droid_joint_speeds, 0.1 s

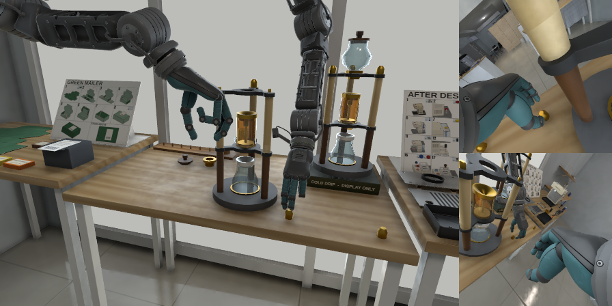R joints -9 29 -34 112 36 -54 -32, 324 -70 997, 0 0 -100, 42 91 0, 33, tips 15 23 124, 23 71 126, 6 71 126, -10 40 66. L joints 9 33 -67 67 24 -3 9, 335 161 791, 4 -5 -100, -71 70 -6, 34, tips 15 -23 124, 24 -72 125, 6 -72 126, -10 -40 66. Torso joints 659. Base. Camera 859 -290 1146, -84 44 -32, 46 89 1

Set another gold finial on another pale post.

[0.00, 0.00, 0.00, 0.00, 0.00, 0.00, 0.00, 0.65, 0.000, 0.000, 0.000, 0.000, 0.000, 0.000, 0.000, 0.000, 0.000, 0.000, 0.000, 0.000, 0.01, -0.01, -0.02, -0.03, 0.01, 0.02, 0.00, 0.64, 0.000, 0.000, 0.000, 0.000, 0.000, 0.000, 0.000, 0.000, 0.000, 0.000, 0.000, 0.000, 0.000, 0.000, 0.000, 0.00]
